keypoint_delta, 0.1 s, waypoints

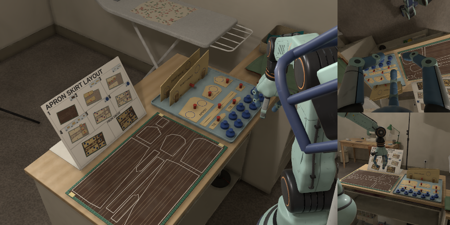R 342 827 941, 0 100 4, -100 1 -10, 47, tips 0 -32 147, 27 16 146, -27 16 146. Base. Camera 1126, 0 67 74, 100 0 0

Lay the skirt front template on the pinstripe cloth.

R483503505485499530518501468t500500500i500500500m500500500
